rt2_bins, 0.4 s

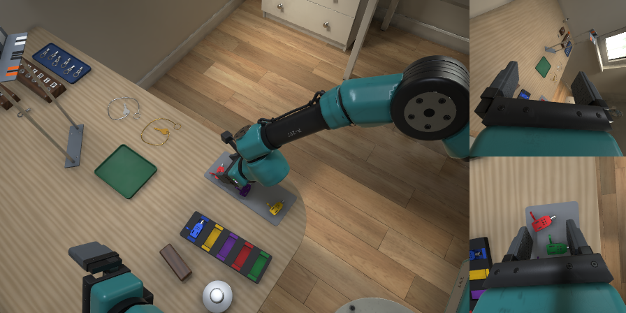R 791 -97 44, 67 3 -74, 4 -100 -1, 60. L 712 306 416, 90 4 -44, 34 -70 63, 94. Camera 487 226 878, 33 -38 -87, -81 -58 -5

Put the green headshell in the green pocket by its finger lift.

0 130 129 121 126 128 128 220 128 128 128 128 128 128 0
